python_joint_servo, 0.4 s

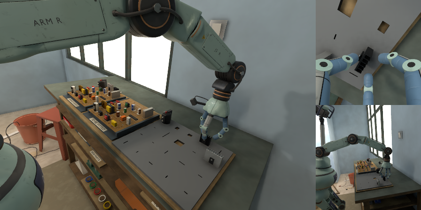R joints 20 62 50 -1 70 -19, 582 -236 859, -16 0 -99, 99 -1 -16, 41, tips 0 -29 146, 25 14 146, -25 14 146. Torso joints 291. Base. Camera 64 -404 1197, 69 59 -42, 68 -73 9
arm.servo_j([0.353, 1.085, 0.876, -0.015, 1.218, -0.338])
arm.gripper.move(0.041)
arm.move_thumb(0.000, -0.029, 0.146)
arm.move_index(0.025, 0.014, 0.146)
arm.move_middle(-0.025, 0.014, 0.146)
torso.move(0.291)
base.move(0.000, 0.000, 0.000)

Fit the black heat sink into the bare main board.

arm.servo_j([0.352, 1.086, 0.877, -0.015, 1.215, -0.337])
arm.gripper.move(0.035)
arm.move_thumb(0.000, -0.024, 0.146)
arm.move_index(0.020, 0.011, 0.147)
arm.move_middle(-0.020, 0.012, 0.146)
